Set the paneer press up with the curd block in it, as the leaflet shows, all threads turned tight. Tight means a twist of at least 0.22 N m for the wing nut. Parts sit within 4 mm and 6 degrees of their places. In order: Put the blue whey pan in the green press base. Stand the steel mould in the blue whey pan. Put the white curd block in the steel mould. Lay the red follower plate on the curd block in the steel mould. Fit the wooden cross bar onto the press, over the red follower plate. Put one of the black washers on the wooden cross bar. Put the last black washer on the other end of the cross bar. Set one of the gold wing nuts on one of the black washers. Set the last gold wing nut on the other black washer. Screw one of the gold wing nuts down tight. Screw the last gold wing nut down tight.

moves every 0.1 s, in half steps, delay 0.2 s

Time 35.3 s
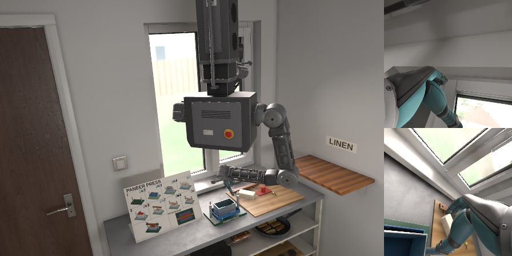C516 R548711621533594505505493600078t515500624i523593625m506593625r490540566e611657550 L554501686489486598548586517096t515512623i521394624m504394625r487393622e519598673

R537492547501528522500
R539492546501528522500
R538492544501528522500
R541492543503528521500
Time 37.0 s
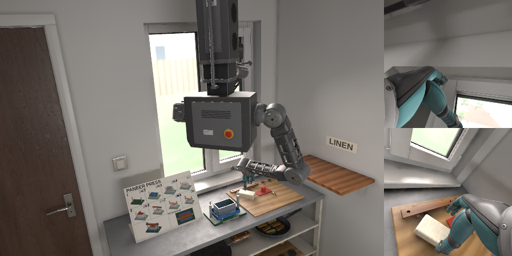C516 R577718642500600500549500587078t515500624i523593625m506593625r490540566e622654549 L554501686489486598548586517096t515512623i521394624m504394625r487393622e519598673

R495548504t500503500i500497500m500497500r500500501
R495548504t500512500i500494500m500494499r500500499
R497542503t500498500i500500499m501500500r500500501e490504511
R496534502t500497500m500501500e493502510
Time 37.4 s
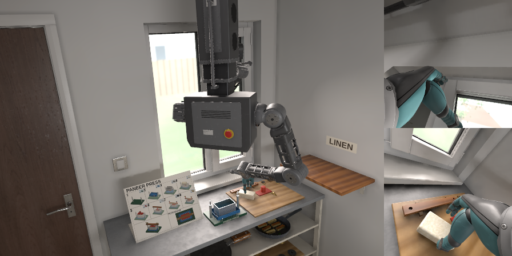C516 R577726642500600500549500587070t515505625i523590626m506590625r490540566e620655549 L554501686489486598548586517096t515512623i521394624m504394625r487393622e519598673

R500520500
Ri500501500
hold
R500500500
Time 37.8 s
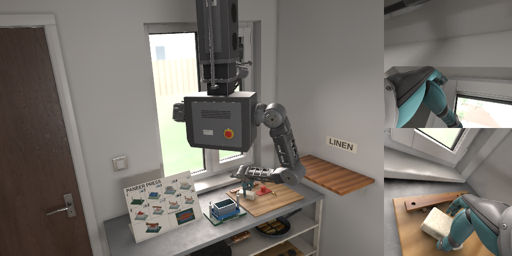C516 R576732643500600500549500587071t515504625i523590625m506590625r490540566e618655551 L554501686489486598548586517096t515512623i521394624m504394625r487393622e519598673

Rt500504499i500493500m500494500
Rt500510499i500487500m500488500
Rt500511500i500487500m500488500
Rt500512500i500489500m500488500
Rt500499500i501500500m500495500
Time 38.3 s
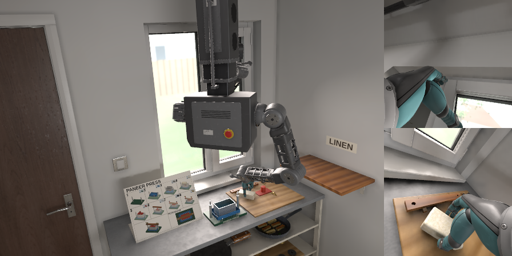C516 R576732643500600500549500587056t515510624i523581625m506582625r490540566e618655551 L554501686489486598548586517096t515512623i521394624m504394625r487393622e519598673

Rt500502500i500499500m500500499r500500499
Rt500507500i500498500m500499499r500500497
Rt501510499i499496499m500498499
Ri499495499m500496499r500500497
Rt501509499i499494499m500495499r500500497
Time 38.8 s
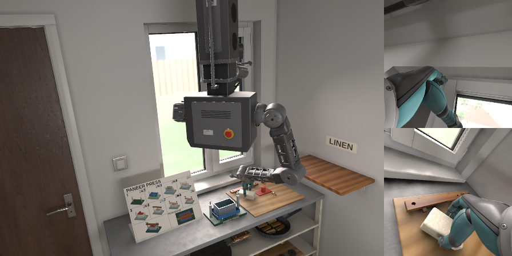C516 R576732643500600500549500587051t515512625i524578625m506578625r490540565e618655551 L554501686489486598548586517096t515512623i521394624m504394625r487393622e519598673

hold
Rr500500497
R500496500i500495500r500501497
R500486500
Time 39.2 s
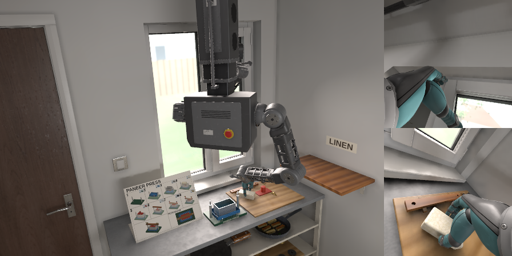C516 R576732643500600500549500587048t515514624i523577625m506577625r490540561e618655551 L554501686489486598548586517096t515512623i521394624m504394625r487393622e519598673

R500472500r500501497
R497452499
R492436493500496500500
R476432476500484500500t500508499r500501499e526490484
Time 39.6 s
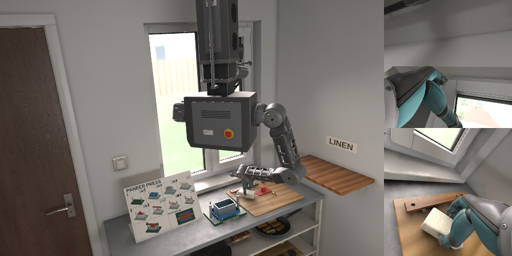C516 R576729643500600500549500587047t515514624i524577625m506577625r490541558e618655551 L554501686489486598548586517096t515512623i521394624m504394625r487393622e519598673

R456434456500472500500e530488480
R445436446500464500500e529486478
R441438443500462500500e525488478
R443440442500464500500e522488481
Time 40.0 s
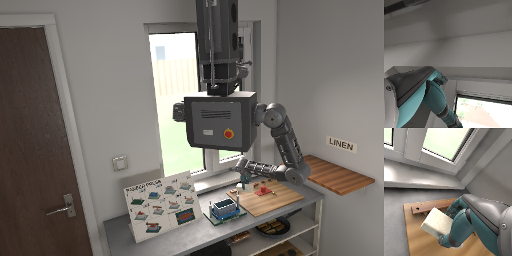C516 R572717639500600500542500591047t515514624i524577625m506577625r490542556e623653547 L554501686489486598548586517096t515512623i521394624m504394625r487393622e519598673

R443440442498464501500
R443440442498462501500
R441440443500462500500
R440440441500464500500
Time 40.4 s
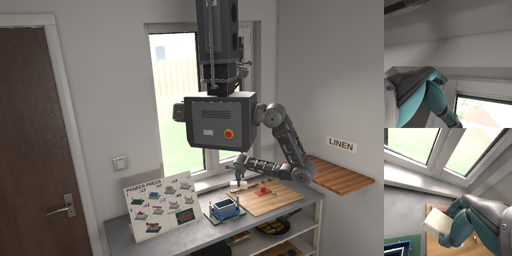C516 R560704626500600500516499599047t515514624i524577625m506577625r490542556e628651543 L554501686489486598548586517096t515512623i521394624m504394625r487393622e519598673

R441440443498464501500e504498505
R443444442498462501500e501500508
R446454443500464500500e496504506
R448490449500468500500
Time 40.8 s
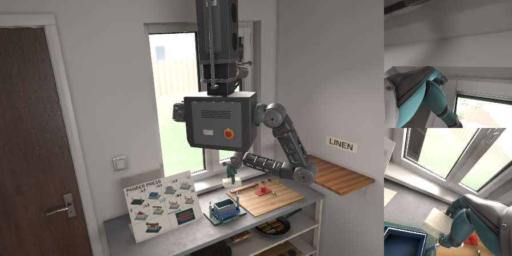C516 R547691614500600500488500599047t515514624i524577625m506577625r490542556e629650542 L554501686489486598548586517096t515512623i521394624m504394625r487393622e519598673

R457528458498474501500
R475558474498484501500
R491574489
R499582498501498502500
